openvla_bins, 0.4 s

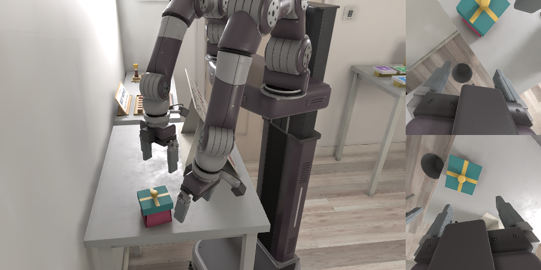R -123 75 924, -1 89 46, -77 -30 56, 94. L -24 178 821, -24 75 61, 62 -36 70, 94. Base. Camera 663, 1 -88 -47

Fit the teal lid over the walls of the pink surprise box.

130 120 134 128 128 128 254 128 128 128 128 128 128 255 128 128 128
